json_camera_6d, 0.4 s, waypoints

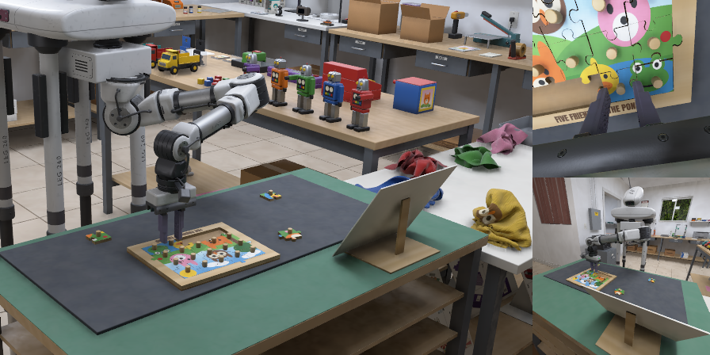R -227 138 1702, -5 94 33, -76 18 -62, 30. Base. Camera 750, 5 -94 -33
{"arm": {"position": [-0.227, 0.138, 1.702], "rotation": [0.647, 0.284, -0.707, -0.760, 0.178, -0.625], "gripper": 0.030}, "base": [0.000, 0.000, 0.000]}

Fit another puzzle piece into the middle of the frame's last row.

{"arm": {"position": [-0.196, 0.108, 1.733], "rotation": [0.643, 0.289, -0.709, -0.764, 0.174, -0.622], "gripper": 0.030}, "base": [-0.001, 0.000, 0.000]}
